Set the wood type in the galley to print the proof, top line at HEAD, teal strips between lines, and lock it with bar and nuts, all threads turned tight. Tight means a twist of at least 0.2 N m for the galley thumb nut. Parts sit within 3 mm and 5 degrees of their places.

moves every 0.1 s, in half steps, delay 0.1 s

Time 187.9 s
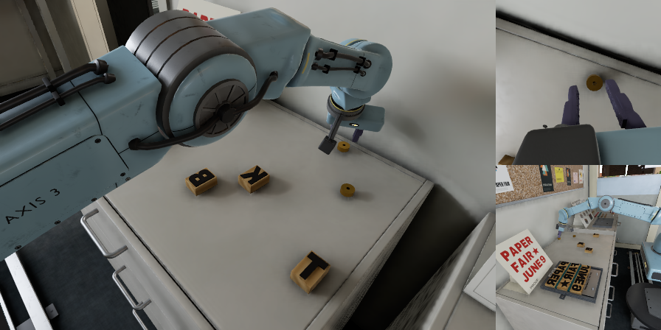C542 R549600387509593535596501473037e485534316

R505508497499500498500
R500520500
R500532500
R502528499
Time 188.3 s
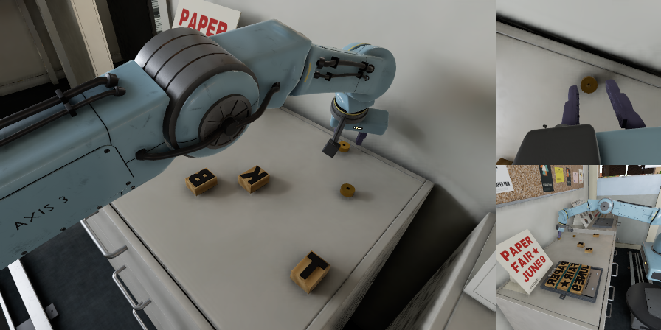C542 R551602386509593535596500473037e486537316

R504516498
hold
hold
R500500500
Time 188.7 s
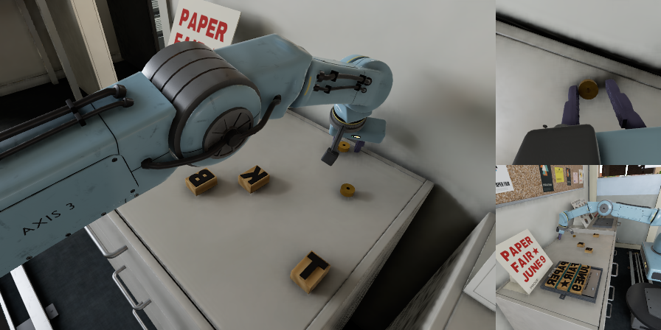C542 R551607386509593535596500473037e487540316

hold
R500502500500500500482
hold
hold
hold
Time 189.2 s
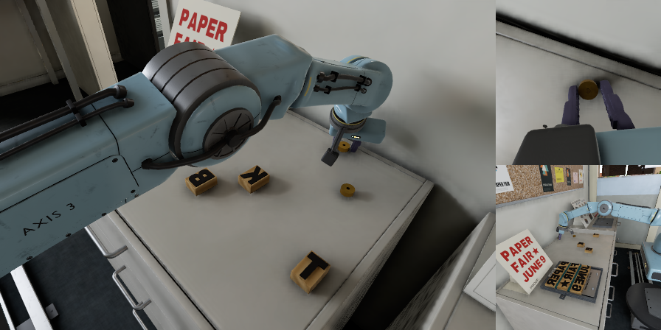C542 R551607386509593535596500473027e487540316

hold
hold
R500498500
R500488500500500500490
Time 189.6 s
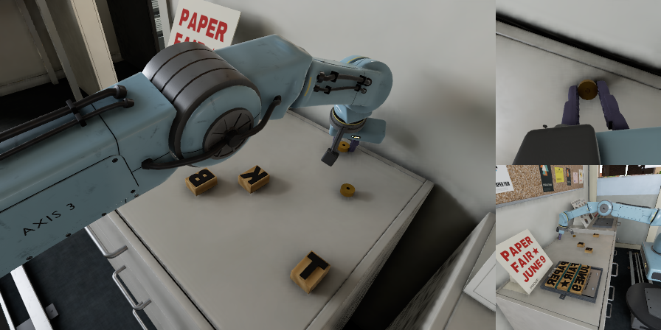C542 R551607386509593535596500473026e487540316

R500474500
R500464500
R498460501500498500500
R479466499497490499500
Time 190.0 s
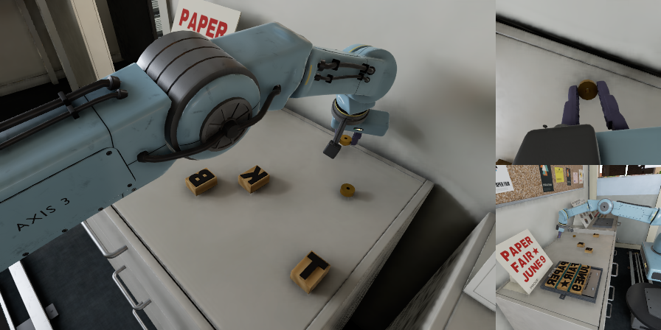C542 R551601386509593535596500473026e486538316

R454472497492478497500
R424476494488462493500
R402482493485448492500
R385482490483436492500
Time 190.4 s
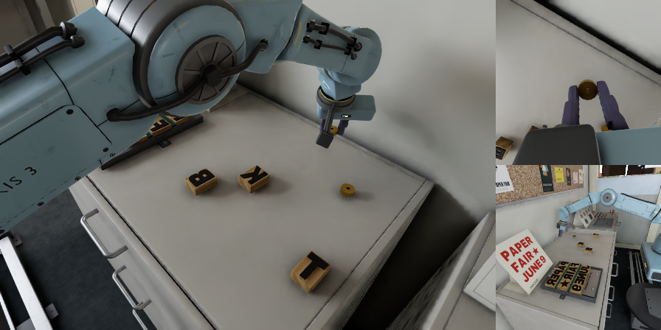C542 R539595385506595530600495495026e482524315

R379486491481430493500
R373488489482428495500
R374490491483430497500
R376492490485428501500
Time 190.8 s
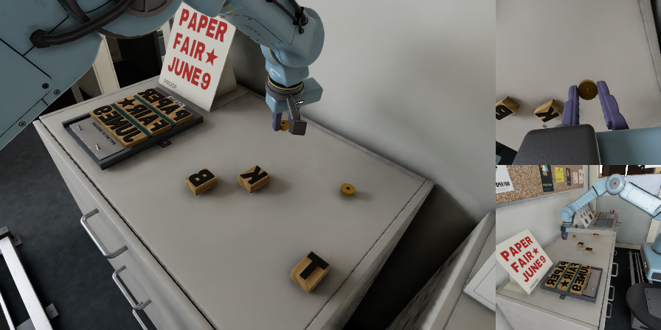C542 R512592383498598519589493546026e473507313

R374494491486428502500
R374498491488430503500
R374498491490430507500
R371502490491428509500
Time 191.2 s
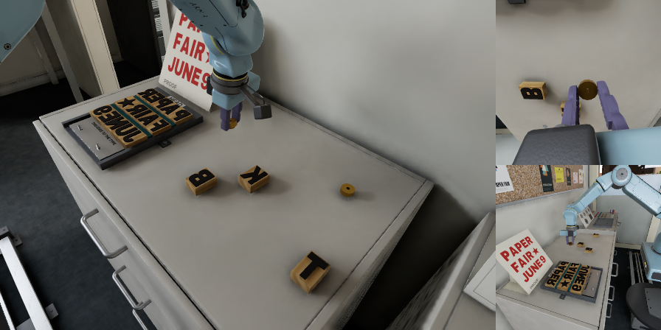C542 R485591381490599506552500585026e465498313

R373504489492428511500
R377506492495430513500
R374508491497428517500
R374510491498428519500
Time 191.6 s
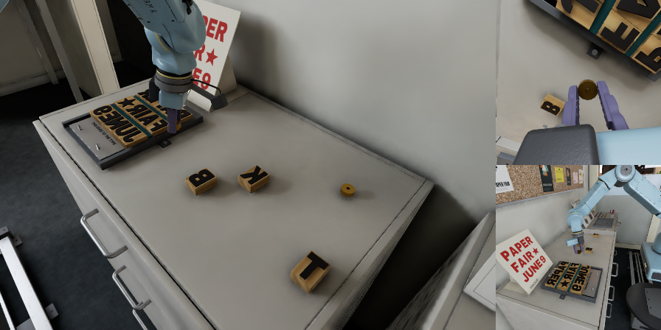C542 R457592379482598494500506600026e459495315

R377512492497428521500
R381516492499432521500
R394518491500442520500
R420516494501460515500
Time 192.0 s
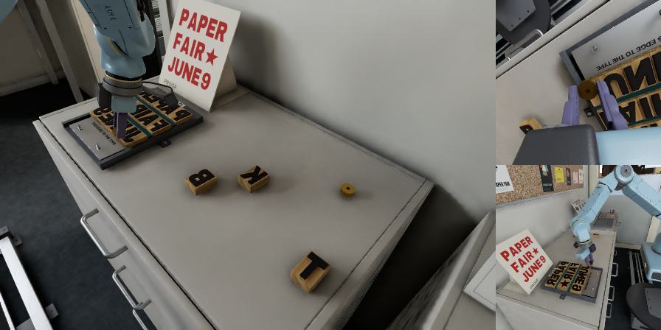C542 R430595376475595481448503585026e456498321

R453514498500480509500
R478508500502492504500
R493504499
hold
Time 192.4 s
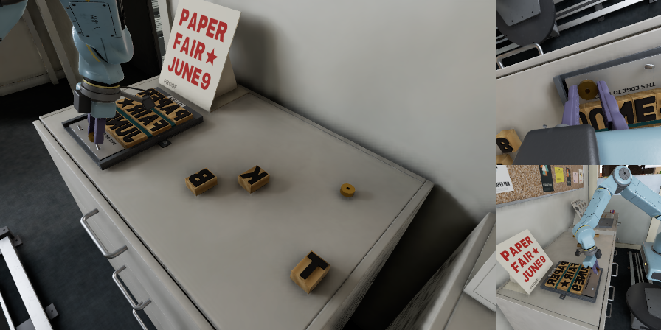C542 R421598376473594478436499577026e455501325

hold
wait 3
R497504499
R497506499
R497506499498500501500
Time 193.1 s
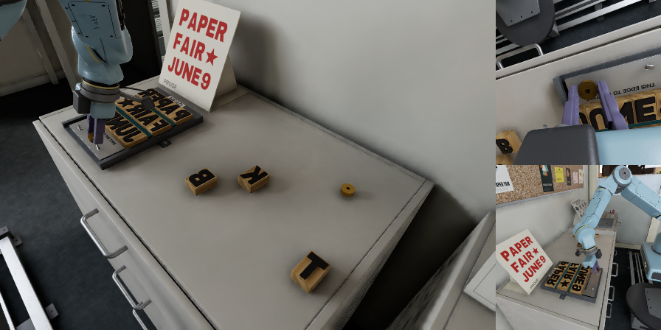C542 R421598376472594478436499577026e455501325

hold
hold
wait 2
R500502500
R502504499502500499500
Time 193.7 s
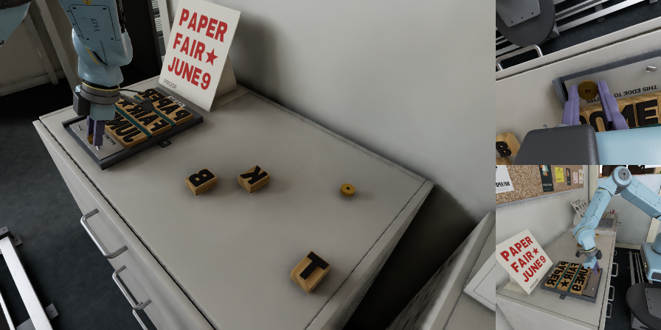C542 R420599375472593477436500577026e455502325

R502506499
R500506500
R499506498
R499506498
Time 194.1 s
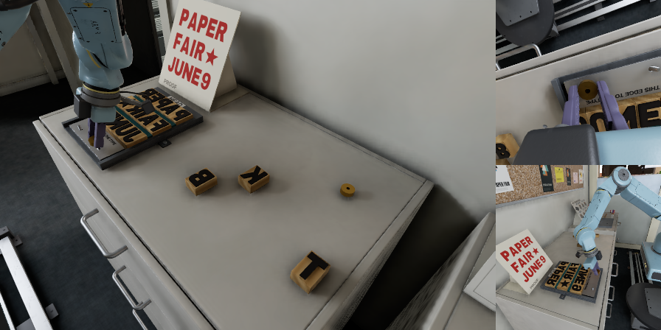C542 R420600375472594478436499577026e455502326

R500506500
hold
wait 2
R500502500
R500506500
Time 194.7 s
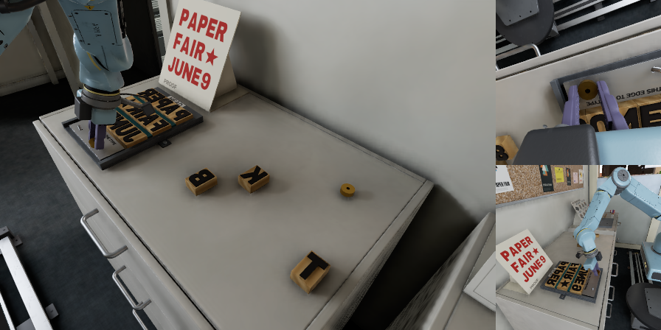C542 R420601375473594478436499577026e455503326

R500508500
R497508499500506500500
R495506498500528500500
R492506497500556500500
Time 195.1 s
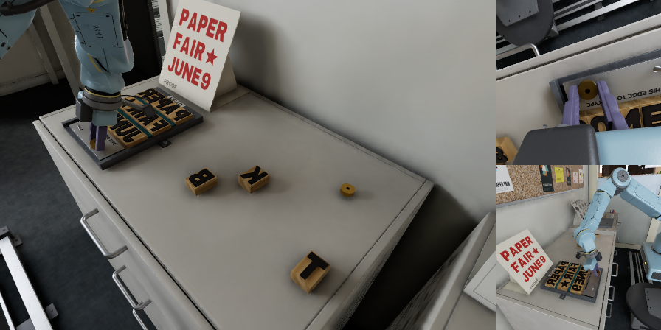C542 R421602375472594479438499578026e455503326

R488506497500584500500
R486504498499604503500
R485504501499612503500
R486504502498614501500
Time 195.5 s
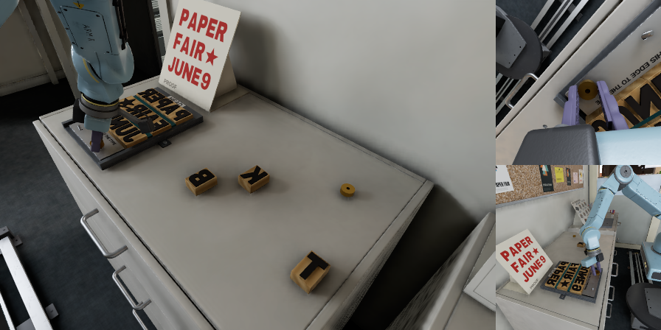C542 R419602375464593498491499600026e456497321

R485504505498612501500
R486504507498612501500
R488504508498604501500
R491502509499602503500
